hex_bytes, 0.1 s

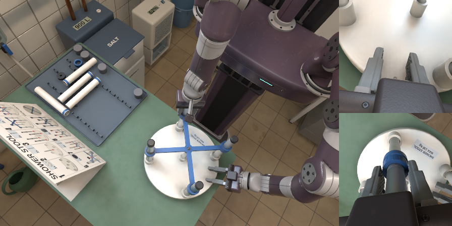R 142 763 363, 1 100 0, 100 -1 3, 38. L 264 922 158, -81 53 23, 27 0 96, 36. Base. Camera 968, 9 90 42, 99 -10 0

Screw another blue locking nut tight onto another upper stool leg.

8008008008008008007808008008008008008009CC800800800
